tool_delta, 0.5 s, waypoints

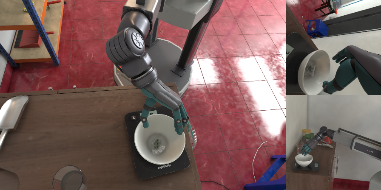R 88 498 197, -4 80 -61, 100 0 -6, 71, tips 15 5 122, 21 90 123, 4 90 123, -13 91 119, -28 91 104. Camera 636, 6 86 50, 100 -7 0

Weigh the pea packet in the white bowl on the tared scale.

R487500425500484504499t500500500i501500500m500500500r500500500l500500500
